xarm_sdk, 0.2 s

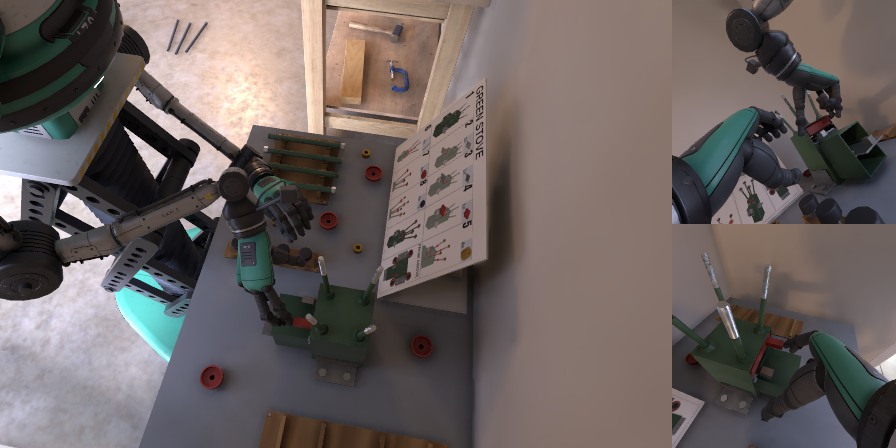R 400 -181 143, 51 0 -86, -3 -100 -1, 96, tips 16 -10 124, 24 104 125, 6 104 125, -10 40 66, -22 39 59. L 370 -61 127, 64 -65 -42, -29 30 -91, 60, tips 15 -9 124, 21 -85 126, 4 -85 125, -12 -85 122, -27 -87 110. Base. Camera 511 -445 883, -7 49 -87, 99 17 2
right.set_servo_cartesian([399.6, -181.3, 143.4, -179.2, -31.0, -2.1])
right.set_gripper_position(850)
right.move_thumb(15.5, -10.0, 123.7)
right.move_index(23.5, 104.2, 124.7)
right.move_middle(6.5, 104.0, 125.1)
right.move_ring(-9.7, 40.3, 66.0)
right.move_little(-21.5, 38.8, 59.5)
left.set_servo_cartesian([369.9, -60.7, 127.3, -114.8, 0.1, -135.6])
left.set_gripper_position(534)
left.move_thumb(15.2, -9.4, 124.5)
left.move_index(21.0, -84.6, 125.5)
left.move_middle(4.0, -84.7, 125.4)
left.move_ring(-12.5, -84.9, 121.6)
left.move_little(-27.1, -86.7, 109.5)
base.move(0.0, 0.0, 0.0)

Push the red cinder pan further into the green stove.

right.set_servo_cartesian([405.1, -181.6, 143.1, -179.2, -31.0, -2.0])
right.move_thumb(15.6, -9.3, 123.7)
right.move_index(24.1, 103.2, 125.2)
right.move_middle(6.4, 104.2, 125.1)
right.move_ring(-9.8, 40.8, 65.4)
right.move_little(-21.4, 39.3, 59.3)
left.set_servo_cartesian([370.1, -60.8, 127.2, -114.8, 0.1, -135.6])
left.set_gripper_position(533)
left.move_thumb(15.4, -8.8, 124.5)
left.move_index(21.0, -84.4, 125.5)
left.move_middle(4.0, -85.4, 125.3)
left.move_ring(-12.5, -85.3, 121.6)
left.move_little(-27.1, -86.6, 109.5)
base.move(0.0, 0.2, 0.0)
